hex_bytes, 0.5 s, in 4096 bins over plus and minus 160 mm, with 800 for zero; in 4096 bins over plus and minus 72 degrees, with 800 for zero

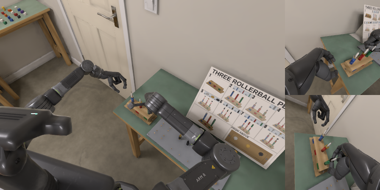R -4 795 525, -2 100 1, -11 -1 99, 5, tips 18 32 107, 19 59 108, 6 44 67, -10 41 60, -21 41 54. L -162 809 672, 43 74 -51, -76 -1 -65, 30, tips 15 -25 124, 23 -69 125, 6 -69 125, -10 -40 66, -21 -39 60. Base. Camera 868, -4 79 61, 100 5 0

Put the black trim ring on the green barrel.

8017F68118207F77FFFB18008008008008008008008008008008008008008008007FA8007FE800800800AF6800800800800800800800800800800800800800800800800800800
